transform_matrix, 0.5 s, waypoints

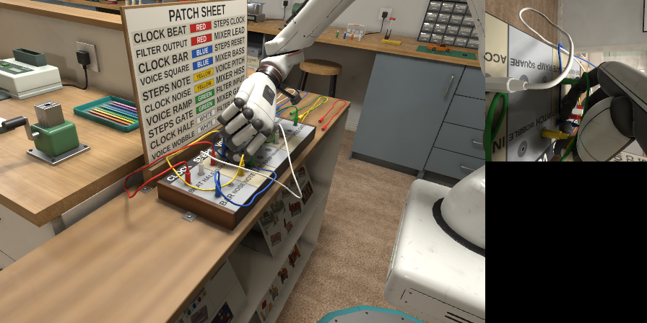R 581 24 53, 53 45 -72, -64 77 1, 0, tips 24 54 155, 32 78 157, 9 64 92, -14 61 82, -31 58 74. Base. Camera 234 578 421, 40 -76 -51, -87 -50 6
matrix: -0.553 -0.642 0.532 0.581 -0.456 0.767 0.452 0.024 -0.698 0.007 -0.716 0.053; gripper: 0.000; thumb: 0.024 0.054 0.155; index: 0.032 0.078 0.157; middle: 0.009 0.064 0.092; ring: -0.014 0.061 0.082; little: -0.031 0.058 0.074
base: 0.000 0.000 0.000

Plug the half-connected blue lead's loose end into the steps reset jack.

matrix: -0.543 -0.643 0.540 0.582 -0.455 0.766 0.455 0.023 -0.706 0.001 -0.708 0.050; gripper: 0.012; thumb: 0.025 0.043 0.154; index: 0.023 0.091 0.156; middle: 0.008 0.062 0.105; ring: -0.014 0.057 0.093; little: -0.031 0.057 0.082
